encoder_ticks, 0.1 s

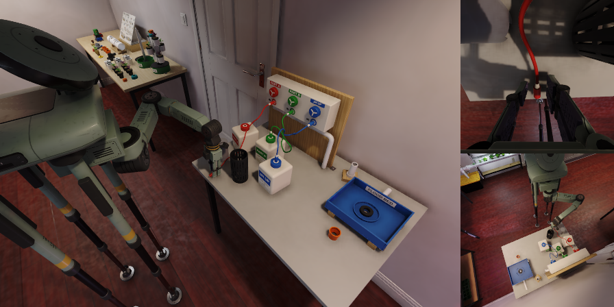R joints -68 95 92 134 82 86 -74, 548 3 31, -9 -2 -100, 14 -99 0, 35. Torso joints 614. Base. Camera 316 -769 864, 29 68 -67, 89 -45 -7
1271,3133,3091,3578,2986,3029,1210,35,614,0,0,2048

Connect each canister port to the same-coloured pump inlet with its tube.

1271,3128,3103,3579,2999,3023,1208,35,614,0,0,2048
